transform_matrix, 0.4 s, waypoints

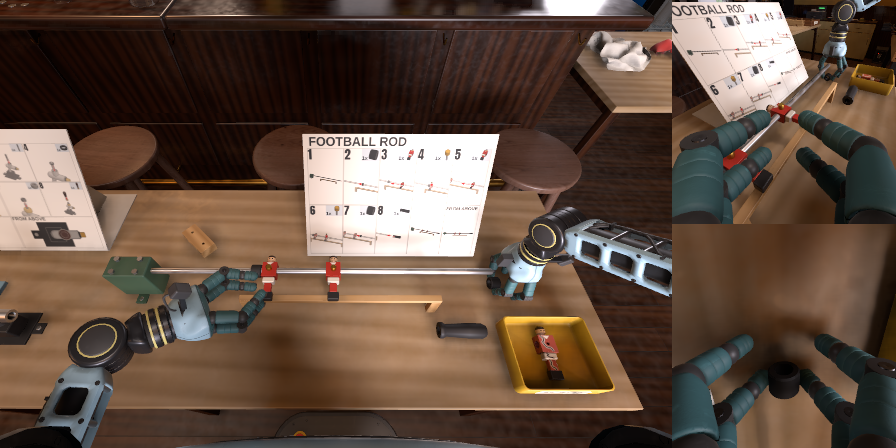R 433 -391 20, 0 1 -100, -100 1 0, 50, tips 19 -33 131, 19 33 131, -19 20 134, -19 -20 134. L 346 145 174, 49 -83 -27, -86 -51 0, 22, tips 19 19 131, 19 -19 131, -19 -19 131, -19 19 131. Base. Head 0 54. Camera 124 -1 691, 58 0 -81, 0 -100 0
right matrix: -0.007 -1.000 0.003 0.433 -1.000 0.007 0.006 -0.391 -0.006 -0.003 -1.000 0.020; gripper: 0.050; thumb: 0.019 -0.033 0.131; index: 0.019 0.033 0.131; middle: -0.019 0.020 0.134; ring: -0.019 -0.020 0.134
left matrix: 0.134 -0.861 0.490 0.346 -0.230 -0.508 -0.830 0.145 0.964 -0.002 -0.266 0.174; gripper: 0.022; thumb: 0.019 0.019 0.131; index: 0.019 -0.019 0.131; middle: -0.019 -0.019 0.131; ring: -0.019 0.019 0.131
base: 0.000 0.000 0.000
head: -0.001 0.951

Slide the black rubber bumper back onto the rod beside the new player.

right matrix: -0.007 -1.000 0.003 0.434 -1.000 0.007 0.007 -0.388 -0.007 -0.003 -1.000 0.081; gripper: 0.049; middle: -0.019 0.007 0.131; ring: -0.019 -0.008 0.131
left matrix: 0.134 -0.861 0.490 0.346 -0.231 -0.508 -0.830 0.145 0.964 -0.002 -0.267 0.174; middle: -0.019 -0.018 0.131
head: 0.000 0.949
